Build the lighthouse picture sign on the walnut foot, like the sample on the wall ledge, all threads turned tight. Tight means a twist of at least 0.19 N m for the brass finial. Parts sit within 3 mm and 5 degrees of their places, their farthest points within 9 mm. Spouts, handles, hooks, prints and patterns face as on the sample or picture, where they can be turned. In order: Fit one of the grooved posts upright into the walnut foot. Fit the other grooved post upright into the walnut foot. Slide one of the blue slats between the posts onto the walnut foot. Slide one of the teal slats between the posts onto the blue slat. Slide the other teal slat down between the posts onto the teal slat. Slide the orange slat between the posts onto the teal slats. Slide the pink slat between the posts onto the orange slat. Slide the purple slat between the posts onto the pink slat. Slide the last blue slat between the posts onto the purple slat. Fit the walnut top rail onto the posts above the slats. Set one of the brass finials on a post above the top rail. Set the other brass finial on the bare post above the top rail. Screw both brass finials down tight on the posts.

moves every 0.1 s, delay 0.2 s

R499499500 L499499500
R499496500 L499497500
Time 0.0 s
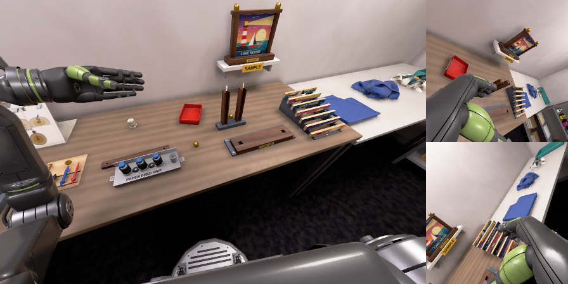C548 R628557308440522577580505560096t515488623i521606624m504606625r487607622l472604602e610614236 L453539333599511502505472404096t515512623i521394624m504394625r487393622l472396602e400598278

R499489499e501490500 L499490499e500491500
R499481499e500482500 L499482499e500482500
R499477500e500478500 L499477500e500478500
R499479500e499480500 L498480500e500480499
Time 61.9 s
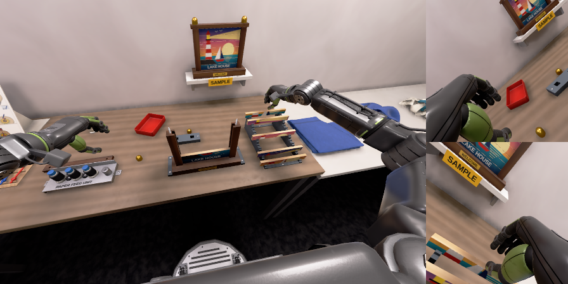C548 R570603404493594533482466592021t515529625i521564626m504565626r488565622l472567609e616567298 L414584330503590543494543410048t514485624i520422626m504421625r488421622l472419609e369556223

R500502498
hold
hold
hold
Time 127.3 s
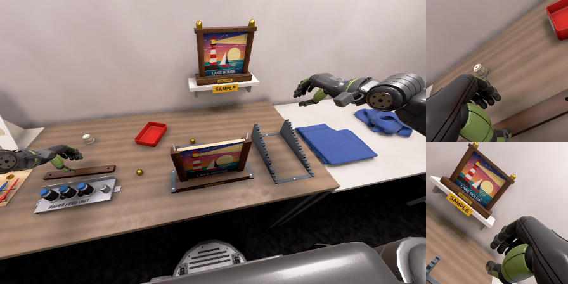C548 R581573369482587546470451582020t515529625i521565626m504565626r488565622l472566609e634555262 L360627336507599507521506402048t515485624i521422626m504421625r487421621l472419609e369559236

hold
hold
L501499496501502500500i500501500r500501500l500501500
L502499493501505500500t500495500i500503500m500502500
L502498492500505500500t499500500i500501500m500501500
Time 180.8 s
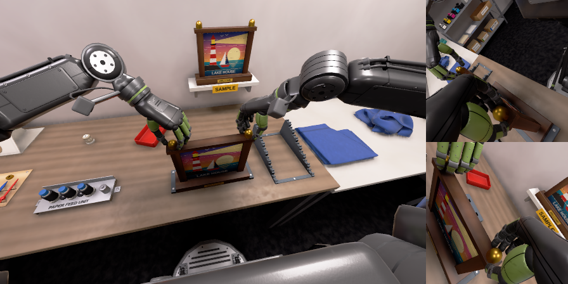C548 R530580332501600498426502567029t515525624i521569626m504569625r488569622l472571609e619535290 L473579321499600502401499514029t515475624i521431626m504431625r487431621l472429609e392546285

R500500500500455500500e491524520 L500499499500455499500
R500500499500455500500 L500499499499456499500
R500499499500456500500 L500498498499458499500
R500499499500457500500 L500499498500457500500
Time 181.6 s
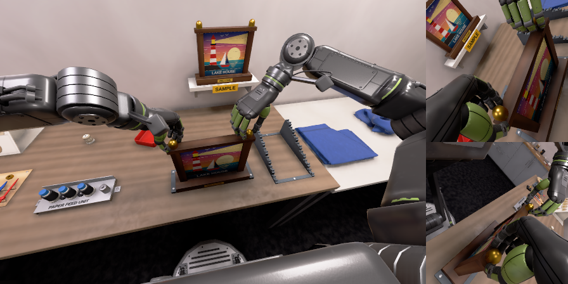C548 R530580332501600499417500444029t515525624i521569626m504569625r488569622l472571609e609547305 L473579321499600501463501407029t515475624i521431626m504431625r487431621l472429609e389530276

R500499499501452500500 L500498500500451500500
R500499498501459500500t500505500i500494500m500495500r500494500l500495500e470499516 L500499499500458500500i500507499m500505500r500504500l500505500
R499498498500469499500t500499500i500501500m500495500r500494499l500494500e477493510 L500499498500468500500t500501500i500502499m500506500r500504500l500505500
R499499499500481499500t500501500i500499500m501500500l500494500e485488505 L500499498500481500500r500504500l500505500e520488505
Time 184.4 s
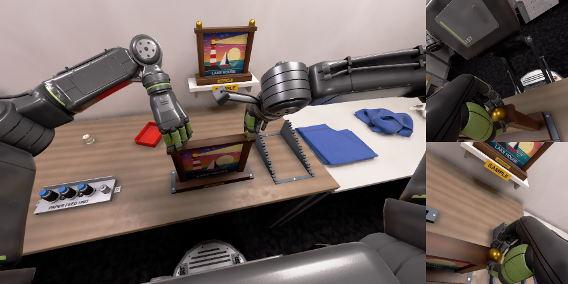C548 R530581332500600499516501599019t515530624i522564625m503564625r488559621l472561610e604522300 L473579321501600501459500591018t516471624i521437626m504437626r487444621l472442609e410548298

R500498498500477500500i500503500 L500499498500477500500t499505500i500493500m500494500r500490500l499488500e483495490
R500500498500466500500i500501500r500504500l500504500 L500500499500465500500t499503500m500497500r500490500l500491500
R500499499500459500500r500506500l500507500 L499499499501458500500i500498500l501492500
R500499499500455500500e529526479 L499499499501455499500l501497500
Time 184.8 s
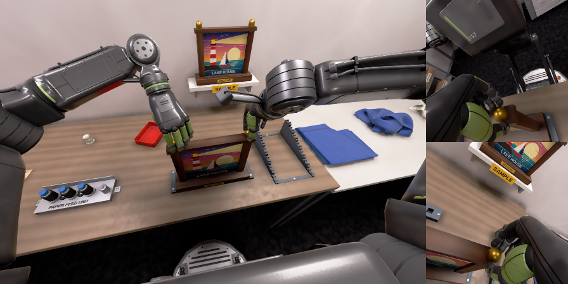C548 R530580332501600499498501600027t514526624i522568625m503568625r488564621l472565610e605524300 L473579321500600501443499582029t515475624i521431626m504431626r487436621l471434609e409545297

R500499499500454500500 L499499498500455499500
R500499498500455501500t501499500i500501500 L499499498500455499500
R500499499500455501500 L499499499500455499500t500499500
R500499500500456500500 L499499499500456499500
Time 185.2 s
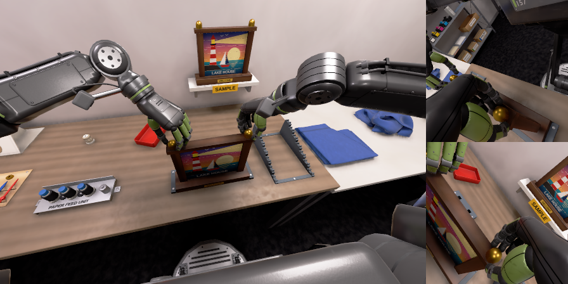C548 R530580332501600499436502577028t514525624i522568625m503568625r488569621l472572610e618534292 L473579321499600501404499528030t515476624i521430626m504431626r487431621l472429609e395544287

R500499500501456500500m501501500e495515512 L500499499500457499500
R500499499501456500500 L500499498500457499500
R500500499500456500500 L500499498500457499500
R500499499500457500500 L500499498500457499500e504476493
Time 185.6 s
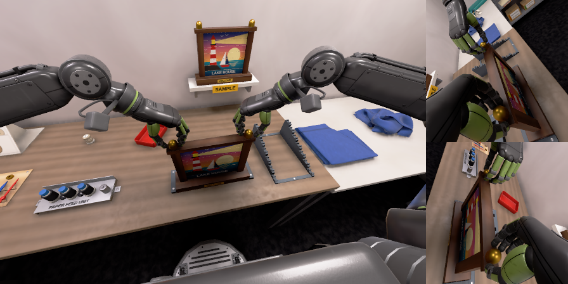C548 R530580332501600499402501521029t515525624i522569625m504569625r488569621l472572610e619542293 L473579321499600502407500463029t515475624i521431626m504431626r487431621l472429609e386539277

R500499499500457500500 L501499499500457499500
R500499499500456500500 L501499499499456500500
R500500499500454500500e469500527 L500499500499454500500e523487521
R500500499500450500500 L500499500500450500500
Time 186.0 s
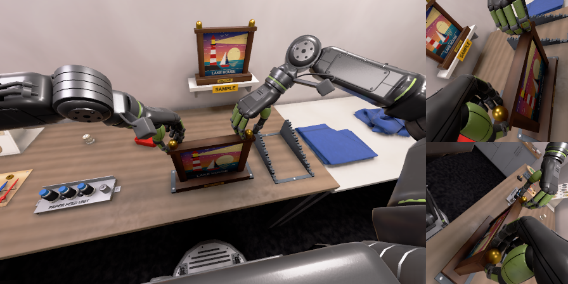C548 R530580332501600499410500457029t515525624i522569625m504569625r488569621l472572610e612544302 L473579321500600501449501414029t515475624i521431626m504431626r487431621l472429609e387529273

R499499500500449500500t500504500i499495500m500495500r500496500l500495500 L501499499500448500500t500495500i500507500m500506500r500504500l500505500
R499499499500452500500e463499522 L501498499500451500500
R500499499501459500500i500495500m500495500r500496500l500495500 L500498499500458500500t500495500i500507500m500506500r500504500l500505500
R500499498501471499500t500498500i500495500m500495500r500496500l500494500e478491509 L500499498500470500500t500500499i499503500m500506500r500504500l500505500
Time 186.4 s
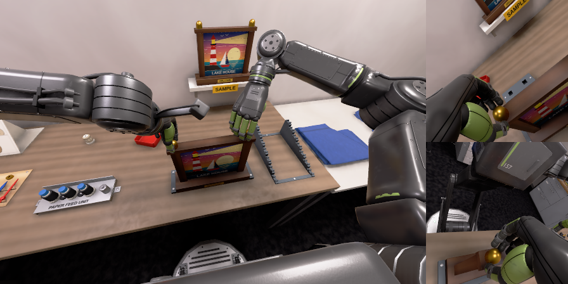C548 R530580332500600498463499407026t515526624i521567625m504567625r488567621l472569610e597545314 L474579321500600501521501402024t515473624i522434626m504433626r487433621l472431609e401521283

R499499498500481499500i500499500m500495500r500496500l500494500e486488504 L500499498500480500500t501498499i499504499m500502499r500508500l500508500
R499498499500491499500t499500500i500499500m499500500r500495500l500494500 L499499498500490500500t501491498i499506498m500503498
Rt500508499i500496499m500500499r500495500 Lt502484496i500508497r500505500
Rt501514497i500493498m500498498 Lt502487497i500506498
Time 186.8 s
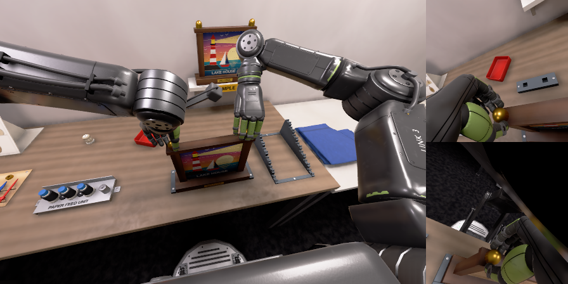C548 R530580332500600499502499400023t515525624i521564626m504561626r488562621l472562610e587542318 L474579321500600501558501418021t514473624i521437626m504437626r487440621l472439609e413517289

Rt501510498i500494498m500498499 L500499499t502487497i500507498
Ri499493498 Li499508498m500504499
Rt501510498m500497499
R500499498500505500500 L500499499500506500500i499509497
R500499499500513500500t501512497i500491497m500496499r500498500l500499500 L499499499500514500500
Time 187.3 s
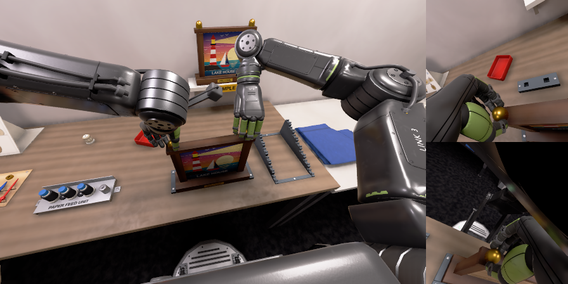C548 R530580332501600499503499400020t515528624i521563626m504562625r488558621l472559610e586541318 L474579321500600501558501419019t514471624i522437626m504437625r487443621l472442609e414516289

R500499499501524500500 L499499498500524500500
R500499498501535500500e525499487 L499499498500535500500
R500499498501544500500t503513497i499491498 L500499498500544500500
R499499498500551500500t503515496i499490497m501495498 L499499498500550500500t500486496i499510497e456525476
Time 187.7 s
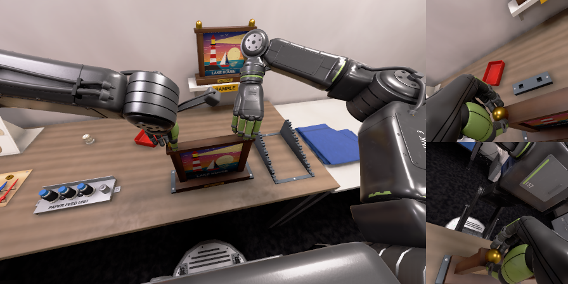C548 R530580332501600499482499402019t514529624i521563625m504562625r488557621l472559610e590542316 L474579321500600501540501408019t516471624i521437626m503437625r487443621l472442609e409518287

R499499498500551501500t503516495i499489497 L499499498501551500500t500485495i499511497m501504498
R500499498500548501500e533498472 L499499498501548499500t500483495
R500499499501545500500 L499499499500545499500t499484495i500512496
R500499499501543500500 L499498500500543500500
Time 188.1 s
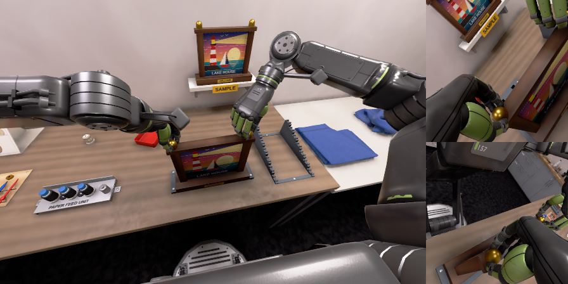C548 R530580332501600499422500437019t514529624i521563626m504562625r488556621l472559610e606542307 L473579321499600501470501405018t516470624i521437626m503437625r487443621l472442609e392529278

R500499499500542501500t503515496 L500499500501542500500
R500499499500543501500e516491477 L500499500501543499500
R500499498501544500500t504516495 L499498499500544500500
R499499498500543500500 L499499499500544500500
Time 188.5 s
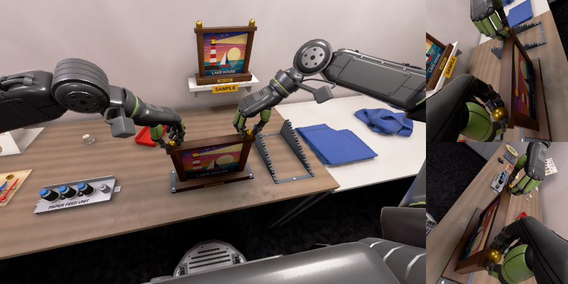C548 R530580332501600499400501498018t514529624i521563626m504562625r488556621l472559610e617541296 L473579321499600501418500443018t515470624i522437626m504437625r487443621l472442609e385538275

R499499498500543500500 L500499499501544500500
R499499499500543500500e494483500 L500498499501544500500
R499499499500544500500 L500498499500543501500
R499498498500546500500 L500499499500545501500
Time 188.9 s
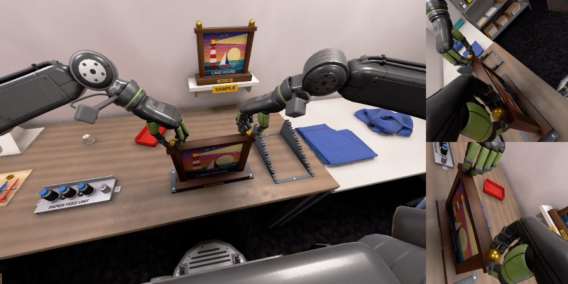C548 R530580332501600499420501560018t515529624i521563626m504562625r488556621l472559610e620537290 L473579321500600501400500505018t515470624i522437626m504437625r487443621l472442609e390546282

R499498499500546500500 L500499499501546500500e533502526
R499499499500544500500 L499498499501544500500
R499498499500540499500t502511498i500492498m500496499e464472519 L499498499500540501500t500489497i499508498m500504499
R499498499500531499500t500503499i500498499m500499499 L500498499500531501500t500497499i500502499m500501499e526495514
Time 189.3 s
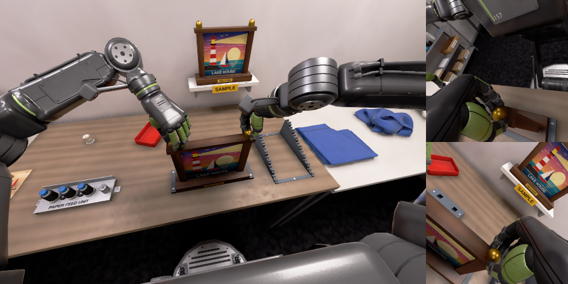C548 R530580332500600499475501597018t515529624i521563626m504562625r488556621l472559610e612527294 L473579321501600501425500567018t515470624i522437626m504437625r487443621l472442609e402549294

R499498498500519500500t500499500i500501500m500501500r500501500l500501500 L500498499501518501500t500501500i500499500m500499500r500499500l500499500e514489506
R499499498500503500500t500497500i499504500m500504500r500504500l500504500 L499498498501502501500t500503500i500497500m500497500r500496500l500496500e501488499
R500499498500487500500t501496500i500505500m500505500r500505500l500506500 L499499498500486501500t500505500i500496500m500495500r500494500l500494500e489493493
R500499498499472500500 L499499499500472500500
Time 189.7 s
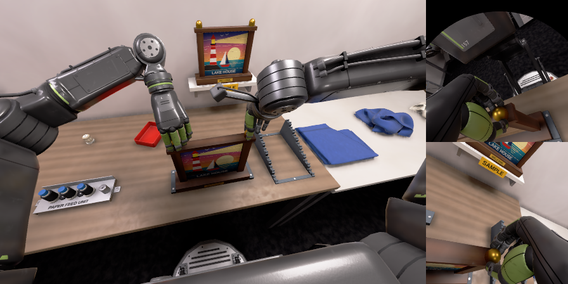C548 R530580332500600500521500598021t514528624i522564626m504563625r488556621l472559610e601518300 L473579321501600501463499593020t516471624i522436626m504436625r487443621l472442609e412547299

R500499498500462500500t500499500i500503500m500503500r500507500l500507500 L500499499500462500500t500502500i500497500r500493500l500493500
R500499499500457500500i500501500r500508500l500508500 L500500498500457500500r500493500l500492500
R500499499500455500500r500507500e527526481 L499500498501455499500i499499499
R500499499500455500500 L499499499501455499500
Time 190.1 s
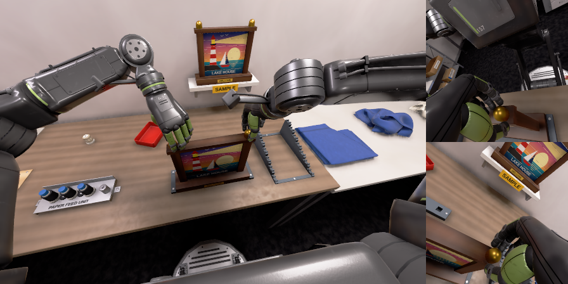C548 R530580332500600499484501599029t515524624i521569626m504568625r488562621l472565610e610525296 L473579321499600501431499573029t515476624i522432626m504431625r487436621l472435609e404546295

R500499498500457500500 L499499498500457499500i499500500
R500499499501457500500 L499499499500457499500
R500499500501455501500e501520508 L499499499500456499500e481485474
R500499500500454500500e494525518 L500499499500455499500
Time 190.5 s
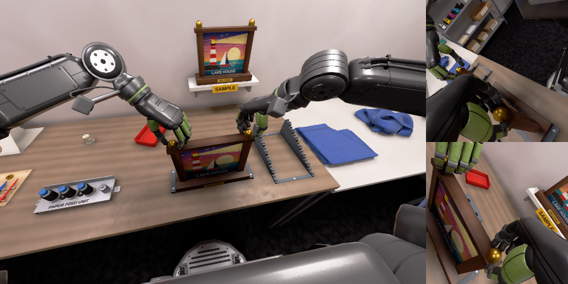C548 R530580332501600498426502568029t515525624i521570626m504569625r488569621l472572610e619535290 L473579321499600501401499514030t515476624i521431625m504431625r487431621l472429609e391544284

R501500499500455500500 L500499499500455499500
R500500499500456500500 L500499498500457499500
R500499499500457500500 L501498498500458499500
R499499499500457500500i500499499 L501498499500457500500
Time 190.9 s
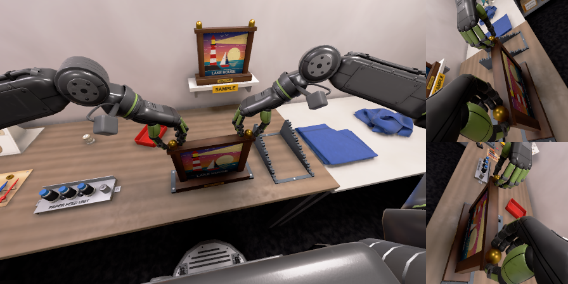C548 R530580332501600499400501506029t515525624i521570626m504569625r488569621l472572610e618544295 L473579321499600502414500449029t515476624i521431626m504431625r487431621l472429609e385537274

R499499499500456500500 L500499499499456500500e519481514
R500499499500453500500 L500499499499452500500e527489525
R500500500500448500500m500499500l500499500e462496527 L501499500500448500500i500503500m500502500r500501500l500501500
R500499500501449500500t500504500i500497500m500495500r500496500l500495500 L501499500501449500500t500496500i500506500m500505500r500505500l500505500
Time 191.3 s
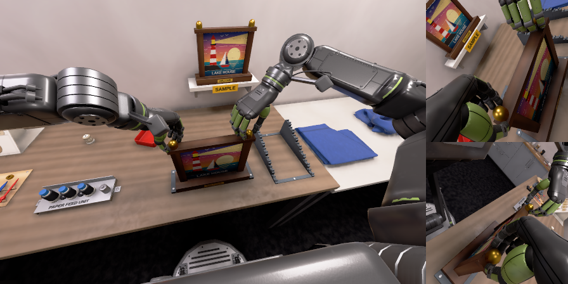C548 R530580332500600499417500444029t515525624i521569625m504569625r488569621l472572610e607546307 L473579321499600501462501407029t515476624i521431626m504431625r487431621l472429609e390528276

R500498499501454500500e464496520 L500499499501453500500i500506500m500505500
R500499498500464499500t500504500m500495500r500496500l500494500e472493513 L500499498500463500500t500496501i500507500m500505500r500505500l500505500
R499499498500475499500t500504500i500497500m500495500r500496500l500494500e481490507 L500499498500474500500t500501500i500502499m500505500r500505500l500506500
R499499498500490500500t500499500i500497500m500499500r500496500l500494500 L500499498500489500500i500501499m500506500r500505500l500506500
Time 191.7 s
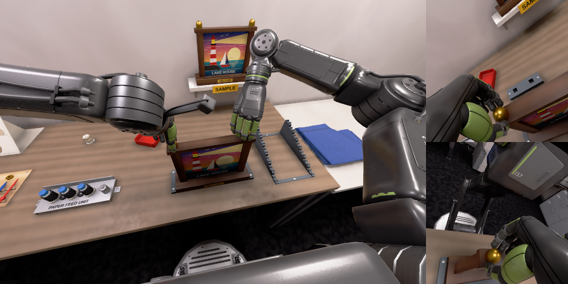C548 R530580332500600499478499402023t515527624i521566625m504565625r488566621l472568610e592545316 L473579321500600502535502406023t515473624i521435626m504435625r487435621l472432609e407520287

R499499499501506500500i500499501m500501500r500496500l500494500 L499499498499506500500t500494499i500504499m500501499r500507500l500507500
R500499499501521500500t500507498i500499499m500498499r500496500l500499500e513498494 L499499499499522500500t501487497i500508498m500501498
R500499499500531500500t501514496i499495498m500496498 L500499498500533500500t500486497i500507499
R500499498500540500500t501513497 L500499498500542500500t500487497i499508498m501503499
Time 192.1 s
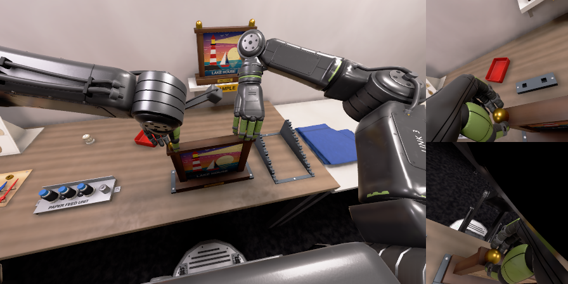C548 R530580332500600499495499400022t515527624i521565625m504563626r488561621l472561610e588542318 L474579321500600502551501414021t515475625i521438625m504439626r487441621l472439609e412519289

R500499498500547500500t501511498 L499499498500549500500t500486496i499510497e457525476
R500499498500549500500m500495499 L499499498500551500500t500485496i499511497m501504499
R499499498500547500500t502513496i500493498 L499499498500549499500t500484495i499512496m500505498
R499499498501544500500t502515495i500492498m501494498 L499499499500547499500t500483495
